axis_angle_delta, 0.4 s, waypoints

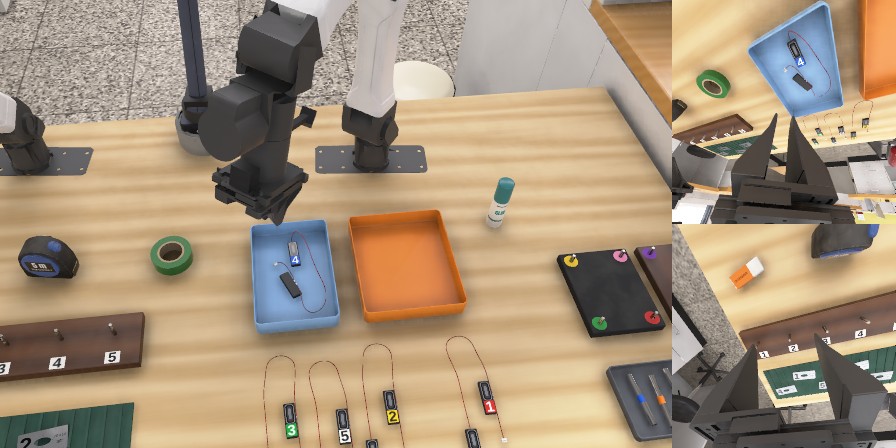R 399 -295 921, -6 -2 -100, -3 100 -2, 75. L 298 144 930, 26 -17 -95, 53 85 -1, 18. Camera 834 208 1566, -63 3 -77, 2 100 1

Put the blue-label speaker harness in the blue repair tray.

right position: 0.0 0.0 0.0
left position: -0.2 0.1 0.0; rotation: 0.54 0.84 -0.01 0.4; gripper: 1.8
